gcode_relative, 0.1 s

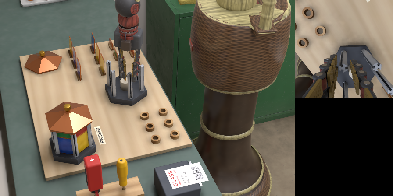R 479 284 1056, 0 0 -100, 95 -32 0, 26. Base. Camera 564 1667 2111, -8 -76 -65, -99 11 0

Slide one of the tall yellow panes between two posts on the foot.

G91 G1 X0.3 Y0.0 Z15.9 A0.0 B0.0 C0.0 S21.8
